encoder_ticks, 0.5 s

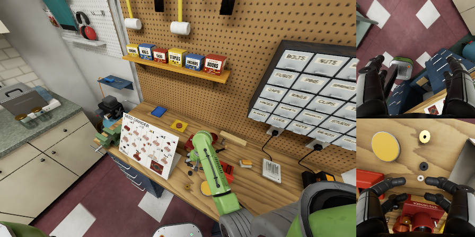R joints -9 -40 84 61 47 -131 -12, 418 -148 102, 1 -1 -100, 38 93 -1, 34, tips 19 -25 131, 18 25 131, -18 25 131, -18 -25 131. L joints 78 7 88 18 118 150 -131, 180 668 257, 0 0 -100, 99 15 0, 126, tips 18 74 147, 18 -74 147, -18 -74 147, -18 74 147. Torso joints 829. Base. Head -6 44. Camera 113 -6 799, 71 -7 -70, -10 -99 0
1951,1589,3009,2737,2587,554,1916,34,19,-25,131,18,25,131,-18,25,131,-18,-25,131,2937,2130,3053,2253,3393,3754,558,126,18,74,147,18,-74,147,-18,-74,147,-18,74,147,829,0,0,2048,1983,2554

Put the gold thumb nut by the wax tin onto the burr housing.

1768,1428,2985,2839,2511,683,2403,34,19,-25,131,18,25,131,-18,25,131,-18,-24,130,2937,2129,3052,2255,3394,3753,559,126,18,74,147,18,-74,147,-18,-74,147,-18,74,147,830,0,0,2048,1982,2554
